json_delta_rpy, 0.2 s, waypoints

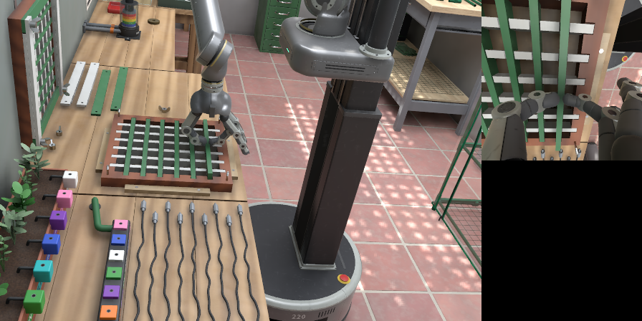R 373 194 825, -4 0 -100, -100 0 4, 5, tips 0 -16 158, 30 106 170, 0 12 160, -30 106 171. Base. Camera 512 1468 1600, -16 -83 -54, -99 10 13

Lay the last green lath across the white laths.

{"arm": {"position": {"x": -0.2, "y": -1.1, "z": -4.3}, "grip": 0.00, "thumb": {"thumb_x": 0.0, "thumb_y": 2.7, "thumb_z": -1.3}, "index": {"index_x": 0.0, "index_y": 0.4, "index_z": -0.2}, "middle": {"middle_x": 0.0, "middle_y": -3.7, "middle_z": -1.8}, "ring": {"ring_x": 0.0, "ring_y": -0.1, "ring_z": 0.1}}}
